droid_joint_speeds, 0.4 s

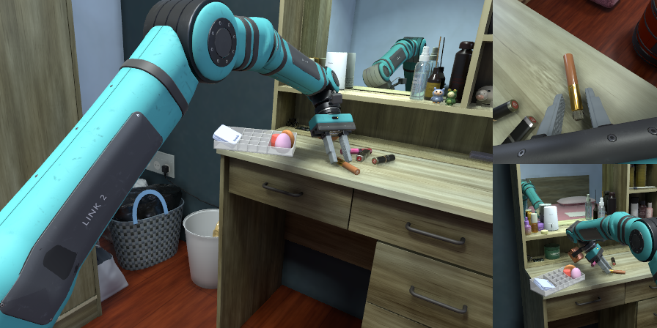R joints -46 43 63 -31 100 -50, 759 563 17, 8 -64 -77, -99 -13 0, 32. Camera 339 -284 296, 19 93 -32, 98 -18 5

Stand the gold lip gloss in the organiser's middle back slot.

[0.00, -0.01, -0.02, 0.02, 0.01, -0.01, 1.00]
